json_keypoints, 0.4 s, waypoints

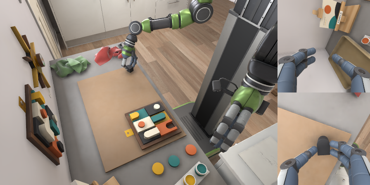R 410 -308 831, -2 -1 -100, -91 -42 2, 28, tips 0 -23 145, 12 22 146, -12 21 147. L 461 394 1161, 79 36 -50, -46 -21 -86, 38, tips 0 28 145, 12 -27 147, -12 -27 147. Base. Camera 700 478 1542, -27 -60 -76, -91 42 -1
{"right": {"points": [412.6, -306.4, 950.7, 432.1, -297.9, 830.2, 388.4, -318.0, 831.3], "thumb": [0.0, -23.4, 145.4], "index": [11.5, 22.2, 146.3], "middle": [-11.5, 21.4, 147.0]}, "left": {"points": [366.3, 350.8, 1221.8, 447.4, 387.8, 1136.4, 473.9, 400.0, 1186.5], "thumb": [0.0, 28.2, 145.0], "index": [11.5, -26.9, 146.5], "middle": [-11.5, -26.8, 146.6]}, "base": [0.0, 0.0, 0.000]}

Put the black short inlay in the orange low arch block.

{"right": {"points": [408.8, -226.5, 1011.1, 419.9, -218.5, 890.9, 394.2, -237.1, 891.4], "thumb": [0.0, -13.3, 142.3], "index": [11.5, 15.1, 144.3], "middle": [-11.5, 12.5, 144.0]}, "left": {"points": [366.3, 350.8, 1221.8, 447.3, 387.8, 1136.3, 473.9, 400.0, 1186.6], "thumb": [0.0, 28.0, 144.9], "index": [11.5, -26.5, 146.5], "middle": [-11.5, -26.5, 146.5]}, "base": [0.1, 0.2, 0.000]}
